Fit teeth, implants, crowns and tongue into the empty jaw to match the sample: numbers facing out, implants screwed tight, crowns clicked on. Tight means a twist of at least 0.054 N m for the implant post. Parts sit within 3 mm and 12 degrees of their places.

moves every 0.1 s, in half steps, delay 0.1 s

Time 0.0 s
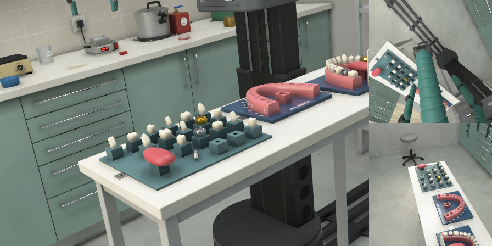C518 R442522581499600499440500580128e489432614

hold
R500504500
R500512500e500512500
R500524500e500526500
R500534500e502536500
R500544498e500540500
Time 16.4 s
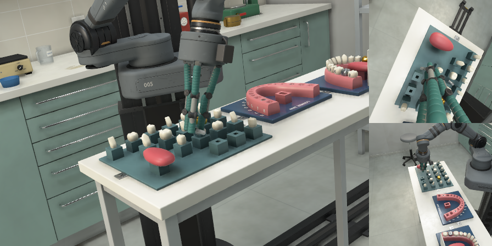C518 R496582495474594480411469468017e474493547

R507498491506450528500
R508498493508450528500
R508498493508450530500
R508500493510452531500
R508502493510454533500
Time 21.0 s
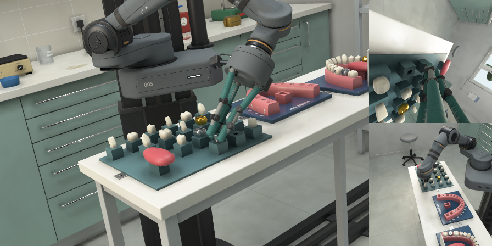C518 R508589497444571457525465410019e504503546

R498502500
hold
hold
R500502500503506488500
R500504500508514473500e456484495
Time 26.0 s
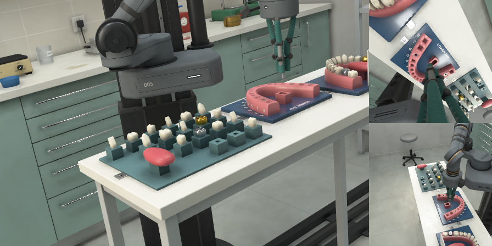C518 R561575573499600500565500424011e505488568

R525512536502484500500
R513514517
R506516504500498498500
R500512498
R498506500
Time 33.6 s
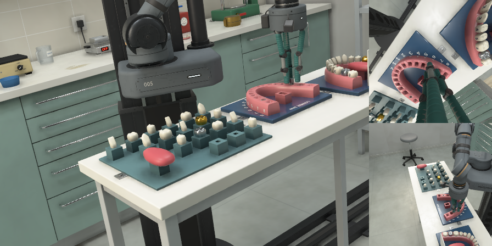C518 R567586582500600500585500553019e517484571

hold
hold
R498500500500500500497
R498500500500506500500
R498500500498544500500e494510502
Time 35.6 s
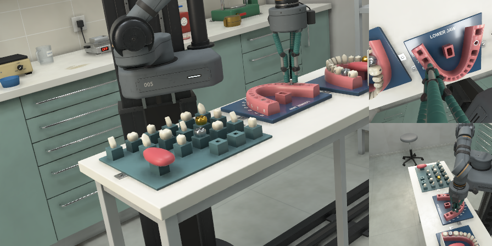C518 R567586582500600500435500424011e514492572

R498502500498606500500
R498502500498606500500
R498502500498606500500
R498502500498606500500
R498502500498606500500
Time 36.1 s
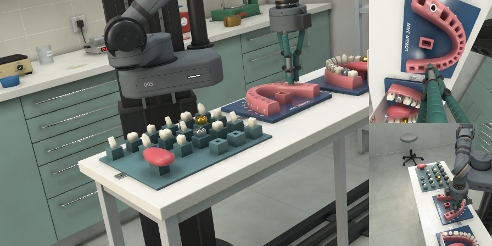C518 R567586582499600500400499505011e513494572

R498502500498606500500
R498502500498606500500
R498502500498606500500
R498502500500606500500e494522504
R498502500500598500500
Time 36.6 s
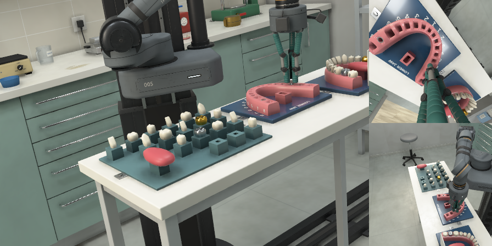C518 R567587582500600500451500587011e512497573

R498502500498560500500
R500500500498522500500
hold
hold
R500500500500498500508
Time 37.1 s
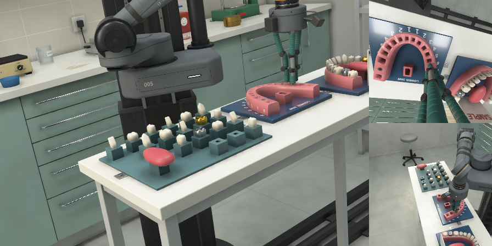C518 R567587582500600500497500600011e511499574

hold
hold
hold
R500500500500494500500
R500500500500456500500
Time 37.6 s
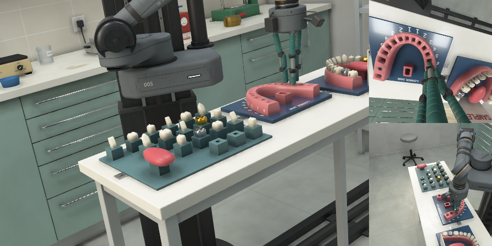C518 R567587582500600500496500600019e511499574

R500500500502414500500
R500500500502398502500
R500500498500394500500
R500500500500392500500
R498500500502394500500
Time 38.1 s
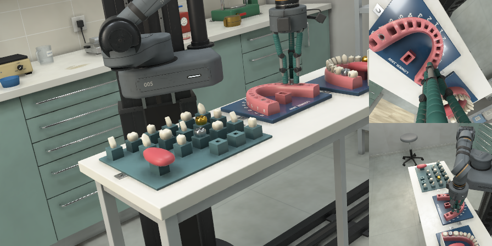C518 R567587582500600500430500572019e512496573

R500500500502396500500
R500500500502394500500
R500500500500394502500e504498500
R500500500500394500500
R500500500502394500500
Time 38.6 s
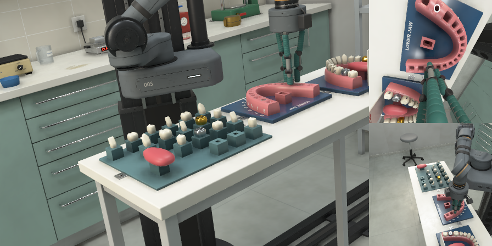C518 R567587582500600500405500470019e513493572

R500500500502394500500
R500500500500394502500
R500498500500394502500
R500500500502394500500
R500502500502394500500
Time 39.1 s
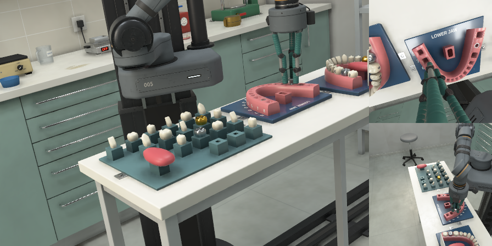C518 R567587582500600500465500406019e514490572

R500500500500394500500
R500498500500394500500
R500500500500394502500e502496500
R500500500500396502500
R500500500502394502500
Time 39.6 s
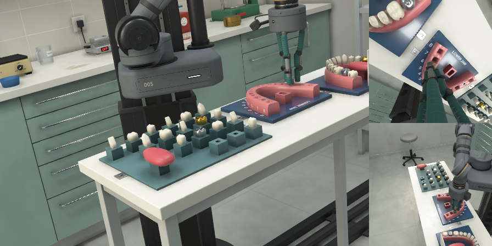C518 R567587582500600500561500420019e515488571

R500500500502392500500
R500500500502392500500
R500500500500396500500
R500500500500394500500
R500500500500400502500
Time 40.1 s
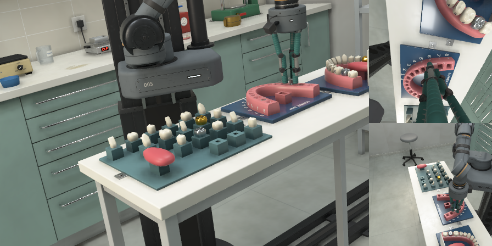C518 R567587582500600500600500508019e516485571

R500500500500438500500
R500500500500480500500
Re496508500
R500500500500502500490
hold
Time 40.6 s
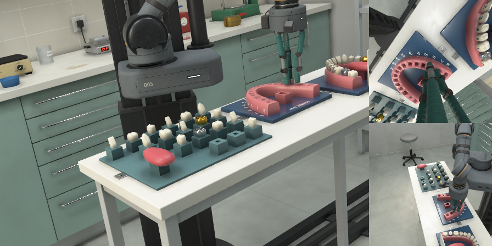C518 R567587582500600500585500553019e517485571

R500500500500500500500
hold
hold
hold
R498500500500500500497
hold
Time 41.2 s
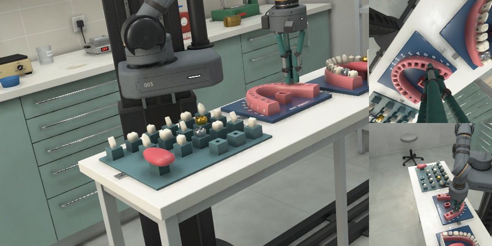C518 R567587582500600500585500553011e517485571

hold
hold
hold
R498500500500544500500
R498500500498590500500
R498500500498606500500
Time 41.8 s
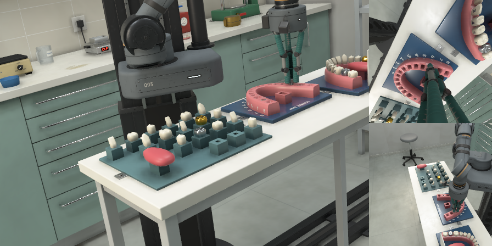C518 R567587582500600500594500533011e516485571

R498500500500606500500
R498500500500606500500
R498500500500606500500
R498500500500608500500
R498500500500608500500e494512500
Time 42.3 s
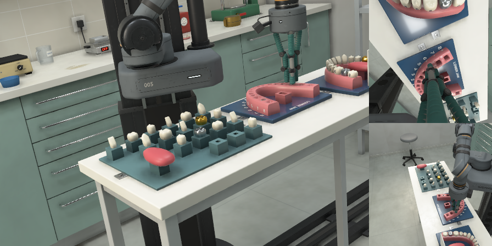C518 R567587582500600500578500438011e516487571

R498500500498606500500
R498500500498606500500
R498500500500608500500
R498500500500606500500
R498500500500608500500
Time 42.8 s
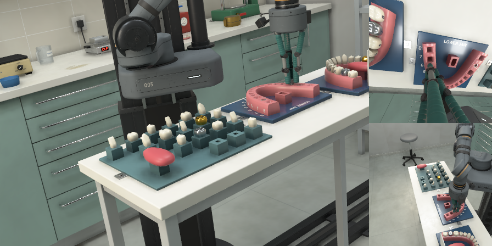C518 R567587582500600500480500402011e515490572

R498500500500608500500e496516502
R498500500498606500500
R498500500498606500500
R498500500498608500500
R498500500498606500500
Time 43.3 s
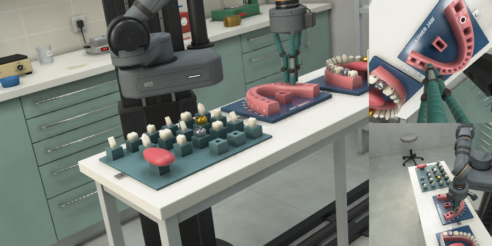C518 R567587582499600500406499466011e514493572

R498500500498604500500
R498500500498606500500
R498500500498606500500e492518505
R498500500498606498500
R498500500498608498500
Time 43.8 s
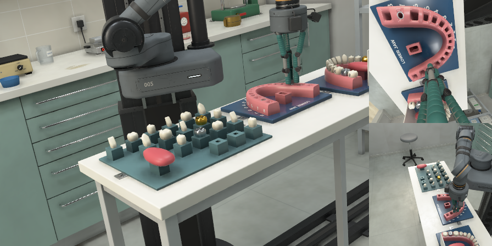C518 R567587582500600500420500560011e512496573

R500500500500606500500
R500500500500606500500
R498500500498600500500
R498500500498562500500
hold
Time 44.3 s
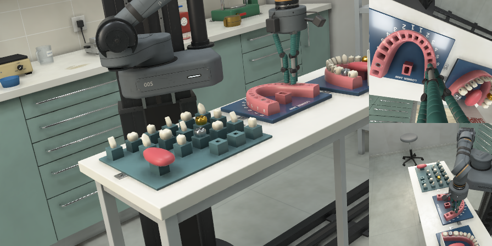C518 R567587582500600500492500600011e511499574

R500500500500502500500
hold
R500500500500500500508
hold
hold
hold
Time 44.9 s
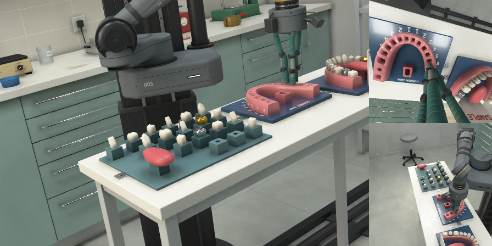C518 R567587582500600500497500600019e511499574

R500500500500492500500
R500500500500454500500
R500500500502414502500
R500500500502398502500
R500500500502396500500
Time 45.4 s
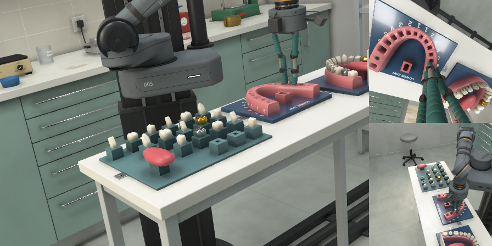C518 R567587582499600500464500593019e512497573

R498500500502394500500e500494498
R500498500500394500500
R500500498500394500500
R502500500502392500500
R500500500502394500500
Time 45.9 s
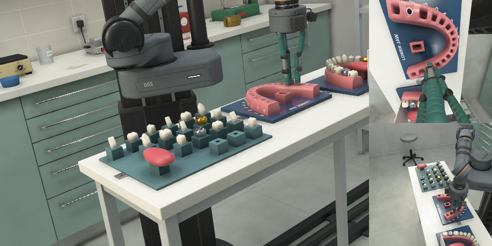C518 R567587582500600500400500510019e513494572

R498500500502394500500
R500500500500394500500
R500500500500394502500
R500500500502394502500
R500500500502394500500e500494498
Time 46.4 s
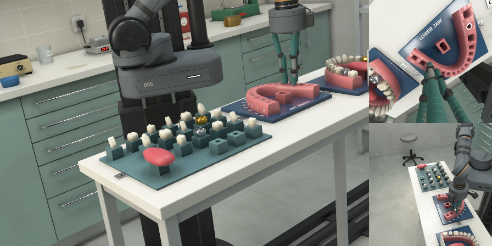C518 R567587582500600500431500427019e514491572

R500500500500394500500
R500500500500394500500
R500500500502394502500
R500500500502394502500
R500500500500394500500
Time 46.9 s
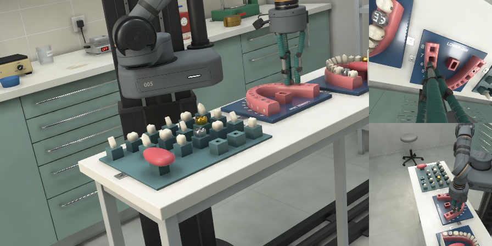C518 R567587582500600500534500406019e516488571

R500500500500394500500
R500500500502394500500e500498498
R500500500502394502500
R500498500500394500500
R500500500500394500500
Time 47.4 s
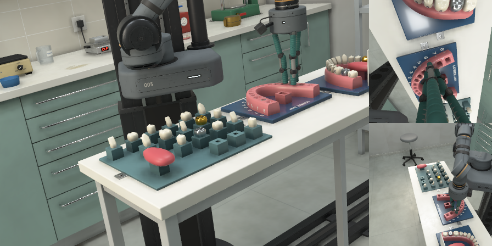C518 R567587582500600501595501469019e516487571

R500500500500394500500
R500500500500402500500
R500500500500438502500
hold
R500500500500498500500
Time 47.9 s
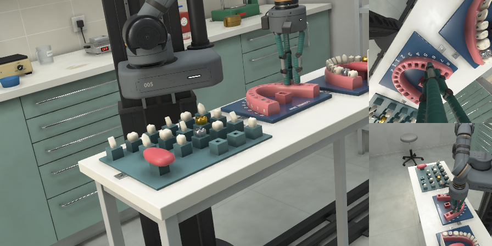C518 R567587582499600500585500552019e517485571

R500500500500500500490
hold
hold
hold
hold
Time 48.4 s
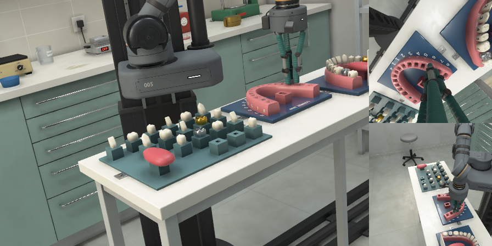C518 R567587582499600500584501554012e518485571

hold
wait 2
R498500500500546500500
R498500500498592500500
R498500500498608500500e490510501
R498500500498608500500
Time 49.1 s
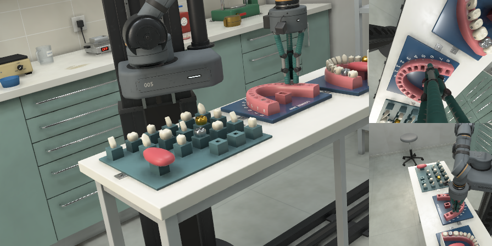C518 R567587582499600500599501513011e517486571

R498500500498608500500
R498500500500608500500
R498500500500608500500
R498500500498608500500
R498500500498610500500
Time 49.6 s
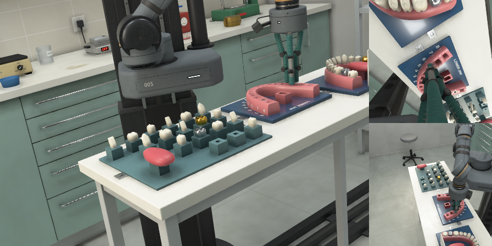C518 R567587582499600500562500421011e516488571

R498500500500608500500e492516501
R498500500500608500500
R498500500498608498500
R498500500498608500500
R498500500498610500500
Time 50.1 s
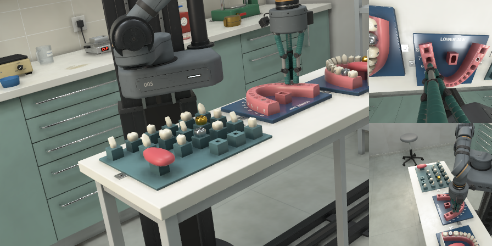C518 R567587582500600500475500403011e514490572

R498500500498608500500
R498500500500608500500
R498500500500610500500
R498500500498608500500
R498500500498608500500e492516505
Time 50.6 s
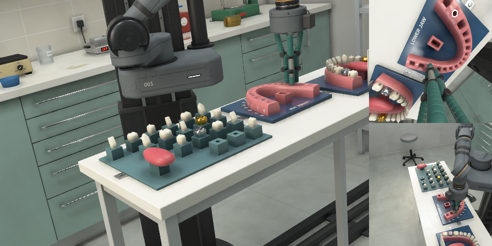C518 R567587582500600501404500472011e514493572

R498500500498608500500
R498500500498608500500
R498500500498608500500
R498500500498608500500
R498500500498602500500
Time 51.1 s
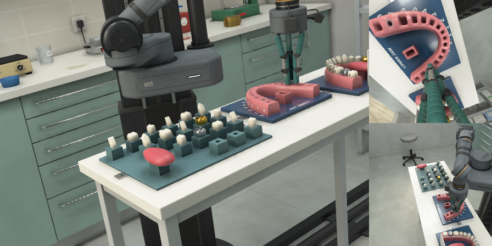C518 R567587582500600500426499568011e512496573

R498500500500564500500
hold
hold
hold
R498500500498498500508
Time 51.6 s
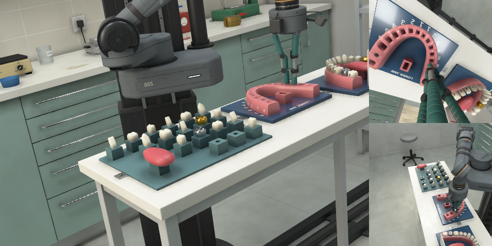C518 R567587582500600501467499594011e511498573

hold
R500500500500500500500
hold
R502500500500478500500
R500500500500440500500
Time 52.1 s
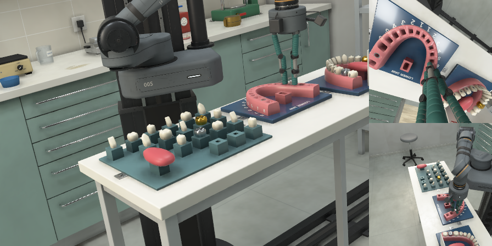C518 R567587582500600500465500594019e512497573

R500500500502416500500
R500500500502410502500e506498498
R500500500500408502500
R500500500500408500500
R500500500502408500500
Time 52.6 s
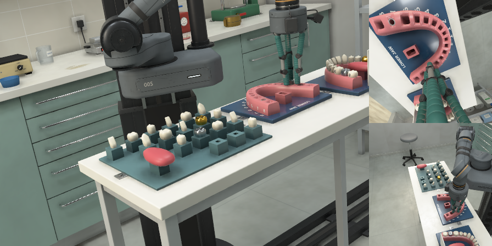C518 R567588582499600500409499541019e513495573

R500500500502408500500
R500500498502408500500
R500500500502408500500
R500500500500408500500
R500498500500408500500
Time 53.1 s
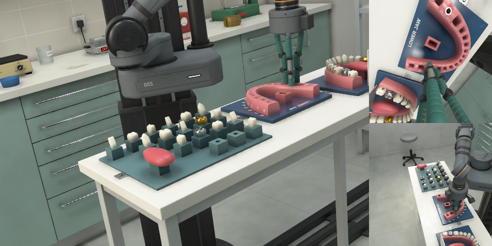C518 R567588582500600500407500464020e513492572

R500500500500428502500
R500500500500466502500
R500500500500492500500
hold
R500500500500500500489
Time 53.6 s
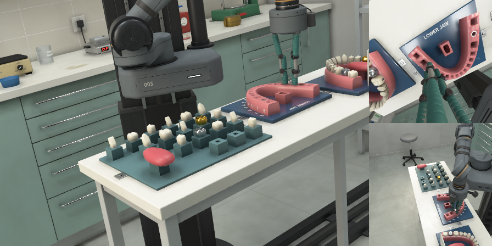C518 R567588582500600500435500424019e514491572

hold
hold
hold
hold
hold
